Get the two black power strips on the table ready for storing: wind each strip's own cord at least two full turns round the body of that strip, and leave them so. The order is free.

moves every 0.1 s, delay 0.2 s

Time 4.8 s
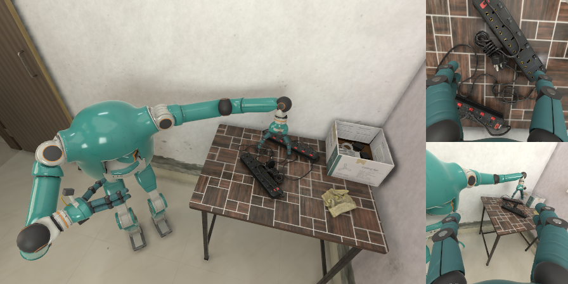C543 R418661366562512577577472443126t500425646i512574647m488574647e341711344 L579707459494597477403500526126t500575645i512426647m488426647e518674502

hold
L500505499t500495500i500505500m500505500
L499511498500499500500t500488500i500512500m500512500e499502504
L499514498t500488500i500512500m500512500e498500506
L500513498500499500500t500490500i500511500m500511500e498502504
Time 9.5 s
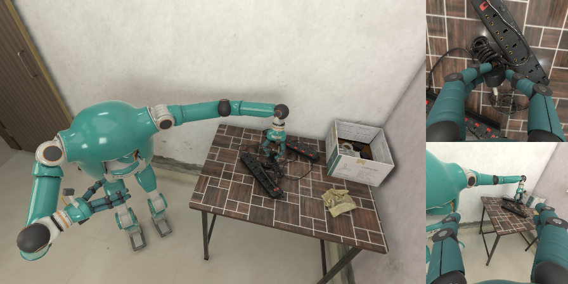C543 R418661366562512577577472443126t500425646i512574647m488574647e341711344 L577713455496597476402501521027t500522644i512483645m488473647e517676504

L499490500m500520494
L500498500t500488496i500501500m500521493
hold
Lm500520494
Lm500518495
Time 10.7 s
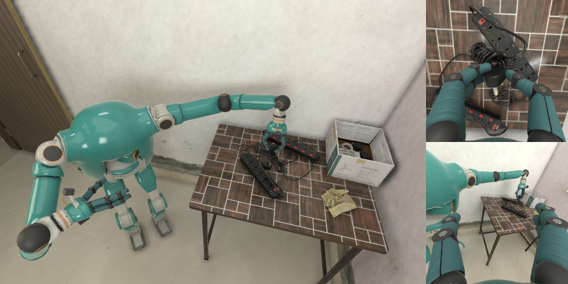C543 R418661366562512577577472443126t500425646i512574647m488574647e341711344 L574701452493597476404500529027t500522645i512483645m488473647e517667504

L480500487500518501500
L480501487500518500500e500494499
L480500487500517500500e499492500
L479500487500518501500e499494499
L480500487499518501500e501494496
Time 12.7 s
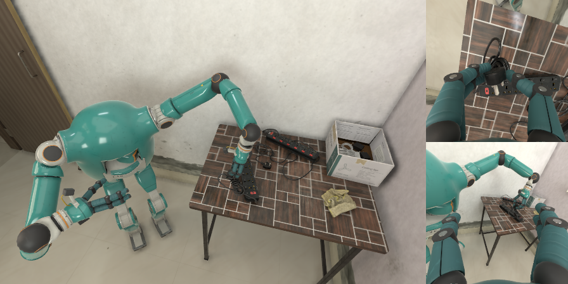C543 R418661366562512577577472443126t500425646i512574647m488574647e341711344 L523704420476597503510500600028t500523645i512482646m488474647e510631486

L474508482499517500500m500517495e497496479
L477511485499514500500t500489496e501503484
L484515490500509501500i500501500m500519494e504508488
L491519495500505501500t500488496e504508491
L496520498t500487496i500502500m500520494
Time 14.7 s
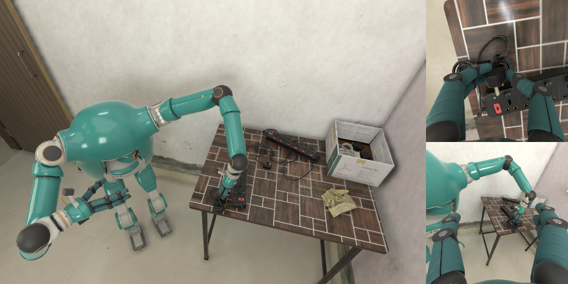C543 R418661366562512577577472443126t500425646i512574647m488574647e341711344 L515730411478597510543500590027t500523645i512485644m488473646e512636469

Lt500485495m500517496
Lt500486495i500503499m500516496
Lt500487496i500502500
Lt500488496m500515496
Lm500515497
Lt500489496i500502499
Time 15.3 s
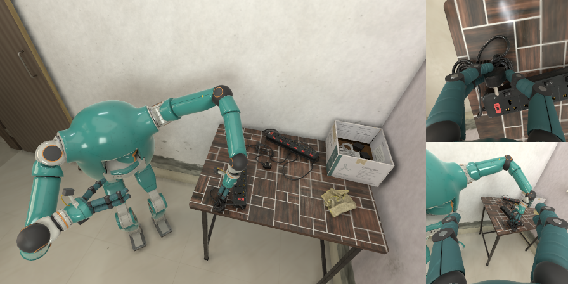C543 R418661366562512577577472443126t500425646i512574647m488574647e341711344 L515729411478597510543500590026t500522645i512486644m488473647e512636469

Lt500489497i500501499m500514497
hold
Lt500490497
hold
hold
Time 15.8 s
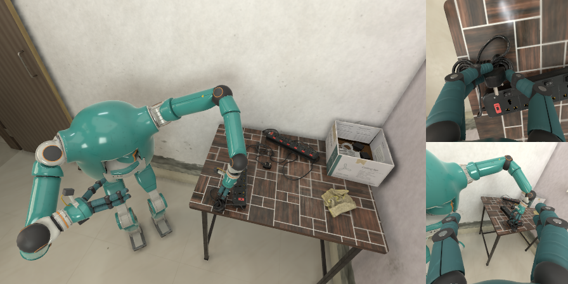C543 R418661366562512577577472443126t500425646i512574647m488574647e341711344 L515729411478597510543501590026t500522645i512485644m488473647e512636469

hold
hold
hold
hold
hold
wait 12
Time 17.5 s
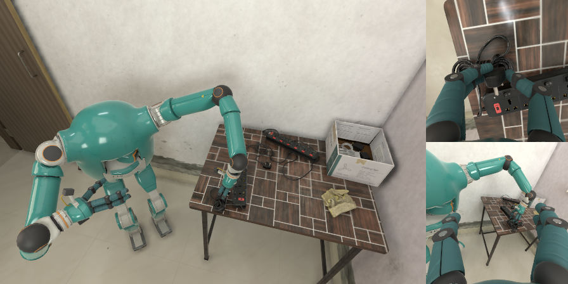C543 R418661366562512577577472443126t500425646i512574647m488574647e341711344 L515729411478597510543500590026t500522645i512485644m488473647e512636469

hold
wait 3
L492502506500503500500
L484502511500507500500
L481503513501508500500
L480503513502508501500
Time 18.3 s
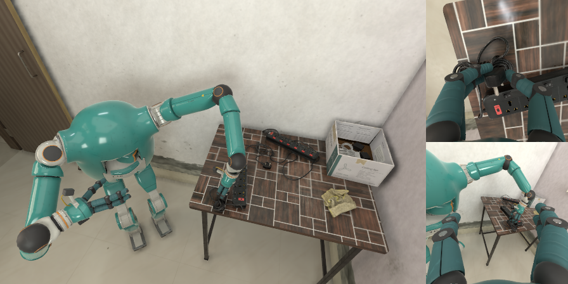C543 R418661366562512577577472443126t500425646i512574647m488574647e341711344 L513729413479597510546501589026t500522645i512485644m488473647e512636470

L480503513502508501500
L482502512501507500500
L488502508
L494501504501502501500
L498501502
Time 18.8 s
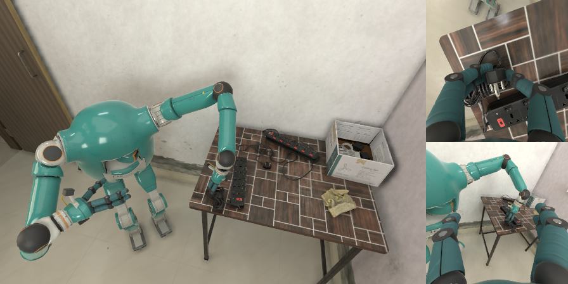C543 R418661366562512577577472443126t500425646i512574647m488574647e341711344 L503730418481597513558500582026t500522645i512485644m488473647e512635475

hold
hold
Lt500494498i500501500m500509498
Lt500499500i500501500m500502500
Lt500501500i500499500m500499500
Lt500502500i500497500m500498500
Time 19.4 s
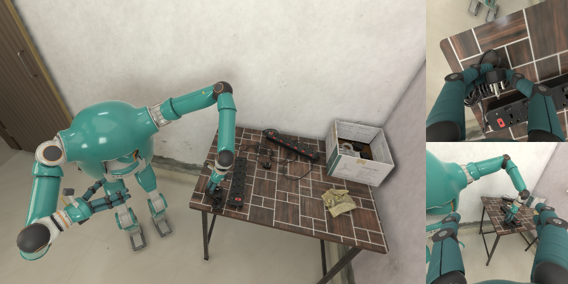C543 R418661366562512577577472443126t500425646i512574647m488574647e341711344 L503730419480597514559500581026t500522645i512485644m488472647e512635475

Lt500503500i500495500m500497500
Lt500507500i500490501m500495500
Lt500514500i500481501m500488499
Lt500513500i500482501m500491499
Li500487501m500496499
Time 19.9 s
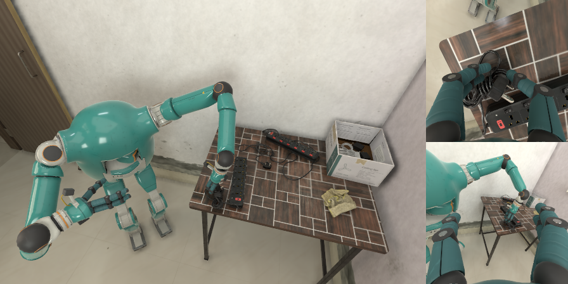C543 R418661366562512577577472443126t500425646i512574647m488574647e341711344 L503730419480597514559500581035t500526645i512480645m488469647e512635475

Li500493501
Lm500501500
hold
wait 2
R508506505502505506500t500506500i500494500m500494500 L502490500
R517512509505510511500t500512500i500488500m500488500 L503480500
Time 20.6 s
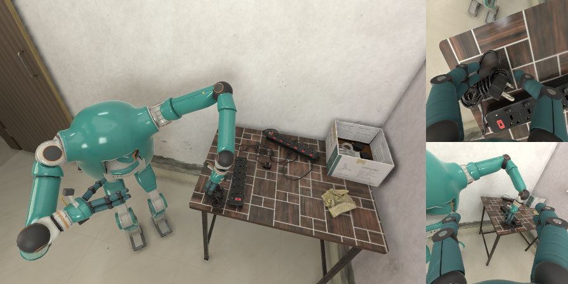C543 R418661366562512577577472443126t500425646i512574647m488574647e341711344 L503730419480597515559500581060t500539645i512462647m488462646e512635475

R519514511506512513500i500489500m500489500 L504476500499499500500
R519514511505512513500t500510499i500490499m500490499 L505476500
R519513510505511513500t500507500i500489500m500489500 L509477500
R520513510506511513500t500506500i500489500m500489500 L514479501
R520513511505512514500t500505500i500488500m500488500 L522481504
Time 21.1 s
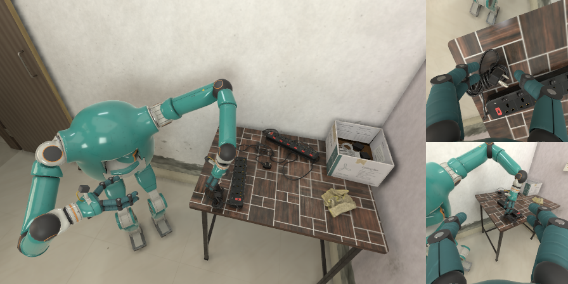C543 R426667370571519568570490429106t500437646i512561647m488561647e338711344 L504720419480597513558501582060t500539645i512462647m488462646e512635480

R519513511505512514500t500506500i500489500m500489500 L529483506
R519513510505512513500t500507500i500489500m500489500 L533484506
R519514510505512513500t500508500i500488500m500488500 L533484506
R519514511506512513500t500509500i500488500m500488500 L533484506
R520513511506512513500t500509500i500488500m500488500 L531485506
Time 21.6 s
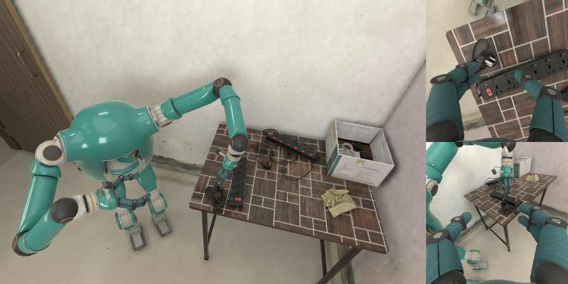C543 R438674376578532554552514416080t500447646i512544647m488544647e338707342 L518710421480597513558501581060t500539645i512462647m488462646e512635484

R520513511505511513500t500509500i500488500m500488500e520490496 L519491503
R520513510505511513500t500509500i500488500m500488500e523491498 L506497501
R519513510505512513500t500511500i500487500m500487500
R520513510505512514500t500512500i500494500m500494500
R520513510506512514500t500512500i500494500m500494500 L500501500
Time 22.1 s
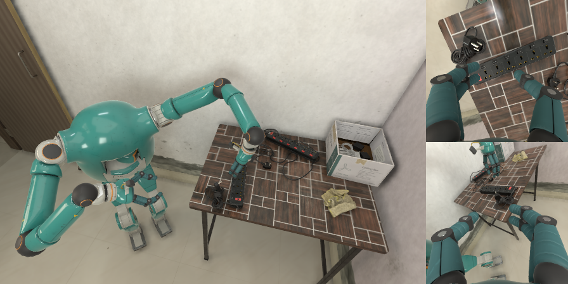C543 R449682381579546541527534410050t500460646i512527647m488527647e347701339 L530704423480597513558501581060t500539645i512462647m488462646e512635483

R520513510506512513500t500513500
R520513511505512513500t500503499i500496499m500496499
R520513511505511513500t500511496i500490497m500490497
R520513511505511513500t500503499i500499499m500499499
R520513511505512514500t500511497i500494498m500494498
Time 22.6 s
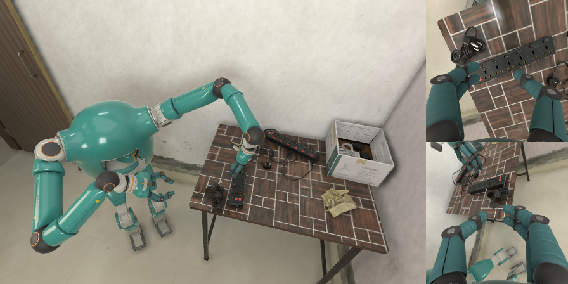C543 R460690386573562529496547412025t500476646i512518647m488518647e362695340 L530704423480597514558501581060t500539645i512462647m488462646e512635483

R521513510505512514500t500499502i500505502m500505502
R521513510505512513500t500501500i500501500m500501500
R520514511506512513500t500497502i500505501m500505501
R520514510506511513500
R520513510505511513500
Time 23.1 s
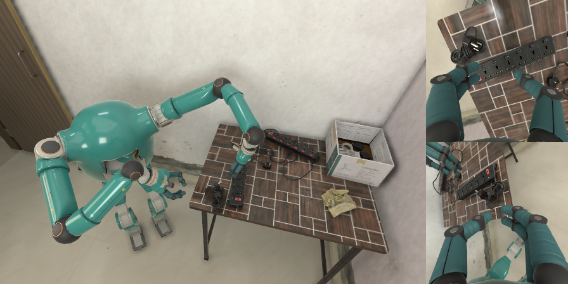C543 R471698392560577522465550421016t500482644i512515646m488515646e380690346 L530704423480597514558501581060t500539645i512462647m488462646e512635483

R521513511505512513500
R521513511505512513500
R520513510505511513500
R521513509505511513500
R520513509505511512500e524498529
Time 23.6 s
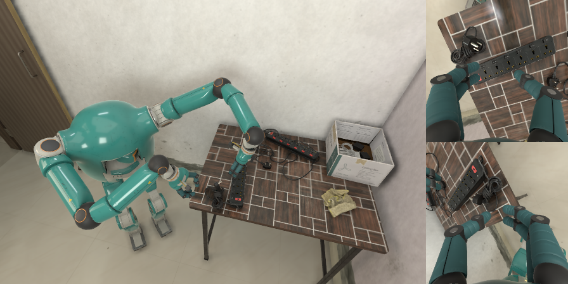C543 R482706397544588519436545438020t500481645i512518646m488518646e395685357 L530704423480597514558501581060t500539645i512462647m488462646e512635483

R512508506503507507500e515503521
hold
hold
hold
R501501500495486497500t500503500i500497500m500497500
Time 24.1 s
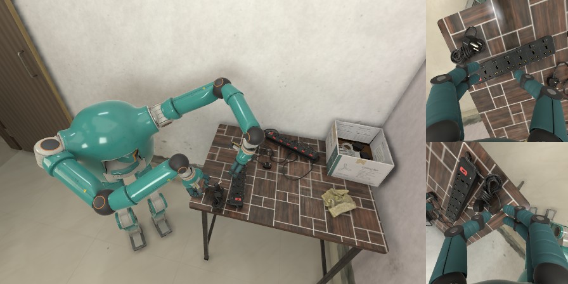C543 R489711401531593520421537451020t500481645i512518646m488518646e405684367 L530704423480597514558501581060t500539645i512462647m488462646e512635483

R502501500490471493500t500505498i500497499m500497499
R503501499489466492500t500502500i500498500m500498500
R503501498488466492500t500506498i500496499m500496499
R502501499489467492500t500512495i500491497m500491497
R502501499489467492500t500501500i500499500m500499500
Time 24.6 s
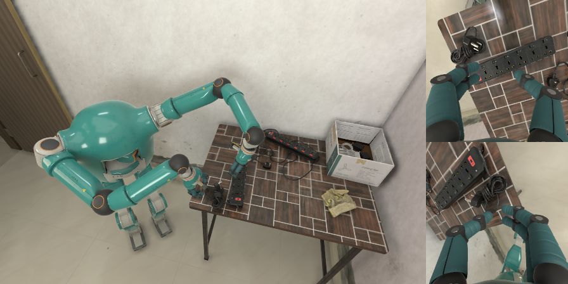C543 R490711400532593520446535423014t500484644i512516646m488516646e405683367 L530704423480597514558501581060t500539645i512462647m488462646e512635483

R503501499488466492500t500495502i500502501m500502501
R503501499488466493500
R503500499489467493500e500492498
R503501499489467492500
R502502498489467491500i500501501m500501501
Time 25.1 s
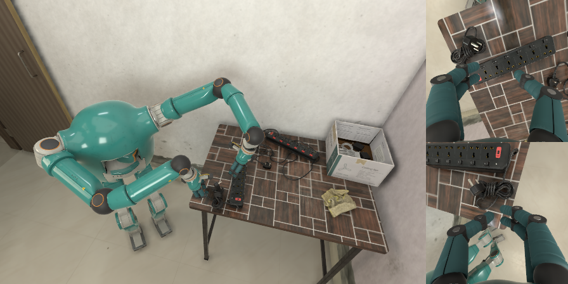C543 R492712399532593520509518402012t500485645i512514646m488514646e405680367 L530704423480597514558501581060t500539645i512462647m488462646e512635483

R503503498489467490500
R504506497489468488500
R505507496489468485500
R505508496489468484500
R506508495489469485500
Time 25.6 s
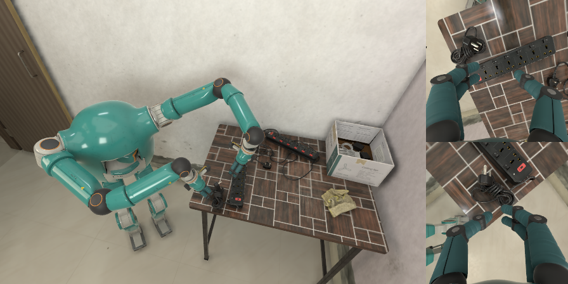C543 R493713398535591521566492425015t500484645i512515647m488515647e404680365 L530704423480597514558501581060t500539645i512462647m488462646e512635483

R506508496490469485500e492506492
R505508496490469485500
R505508495489468485500
R506508496489469485500
R506508496490471486500
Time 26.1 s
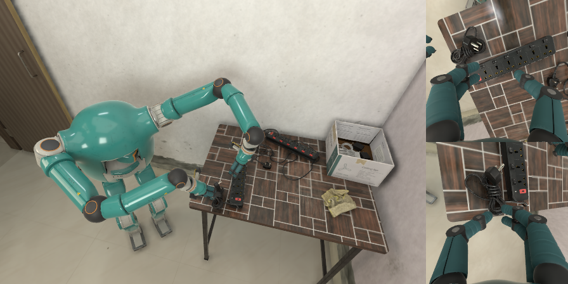C543 R497717396547584528588458479015t500484645i512515647m488515647e399684360 L530704423480597514558501581060t500539645i512462647m488462646e512635483

R506509497491473487500
R507511501494481491500
R508512504497490495500
R509513506
R508513506
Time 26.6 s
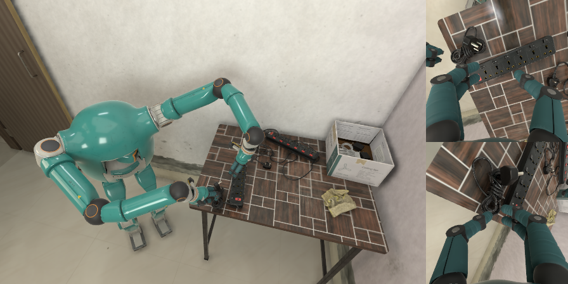C543 R500722395549578538573439530015t500484645i512515647m488515647e399689361 L530704423480597514558501581060t500539645i512462647m488462646e512635483

R505508505
hold
R500500500
hold
R500501500
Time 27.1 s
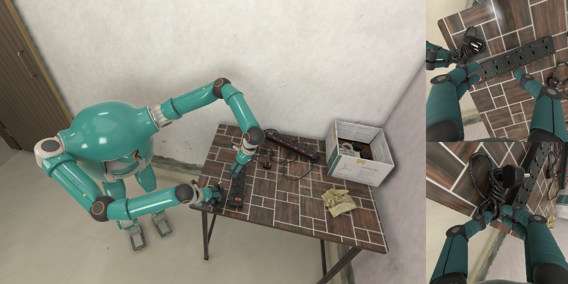C543 R503727397549578539571438533015t500484645i512515647m488515647e401691365 L530704423480597514558501581060t500539645i512462647m488462646e512635483

R502503502
R504506504
R504508504
R504508503
R504507504
R504507505
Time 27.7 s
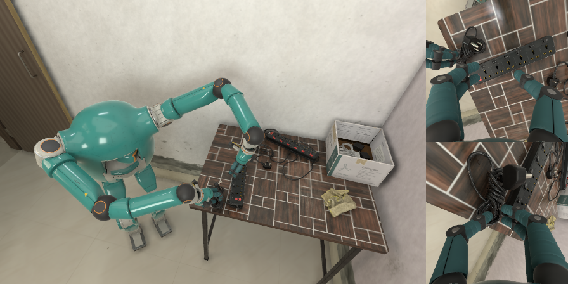C543 R505729399549578539571438533015t500484645i512515647m488515647e402692367 L530704423480597514558501581060t500539645i512462647m488462646e512635483

R504508504
R504507504
R503504502499500500500
R501502501
Rt500500501
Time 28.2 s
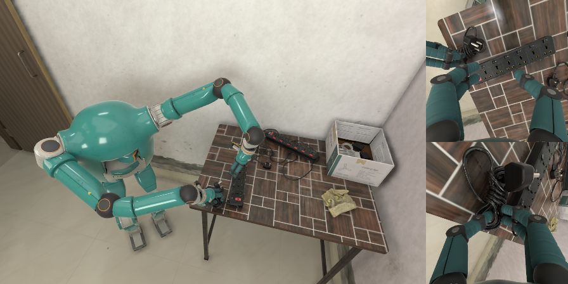C543 R507733401549578539571438533014t500484645i512515647m488515647e404693370 L530704423480597514558501581060t500539645i512462647m488462646e512635483

hold
Rt500503501i500495500m500495500
R501502501t500505500i500494500
R502503502t500505500m500494500
R503502502t500506500i500492499m500494500
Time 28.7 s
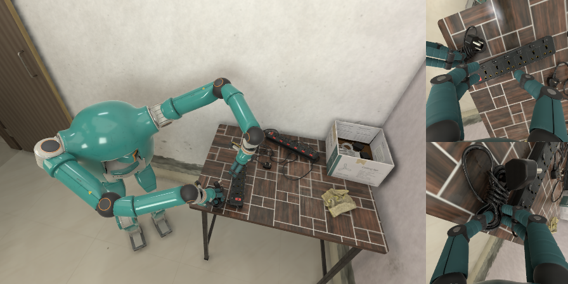C543 R507734401549578538571439534012t500485646i512515647m488514647e404693370 L530704423480597514558501581060t500539645i512462647m488462646e512635483

R502501501500500500500t500505500i500492499m500494500
R501500501t500506500i500491499m500493500
R501500501t500507499i500496498m500493499
Rt500503499m500492499
Rt500509496i500491496m500492496
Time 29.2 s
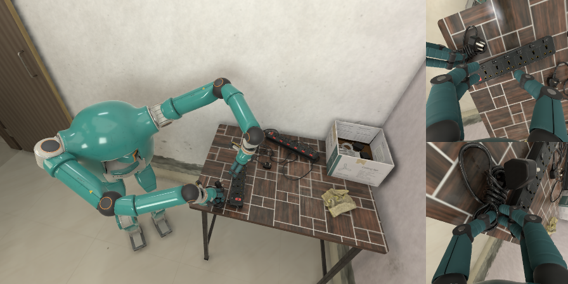C543 R508733401550578538571438534003t500490647i512511649m488509648e405692371 L530704423480597514558501581060t500539645i512462647m488462646e512635483

Rt500519490i500482493m500484492
Rt500529483i500475489m500477487
Rt500531481i500474487m500474486
hold
hold
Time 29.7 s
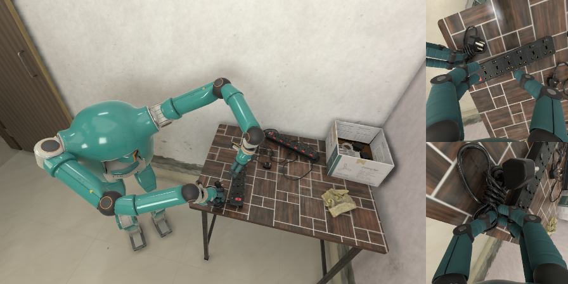C543 R509733402550578538571438534001t500491647i512509647m488508648e405692372 L530704423480597514558501581060t500539645i512462647m488462646e512635483

hold
Rt500514491i500490494m500493495
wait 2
Ri500488493m500490494
Ri500487493m500489493
hold
Ri500486493m500487493
hold
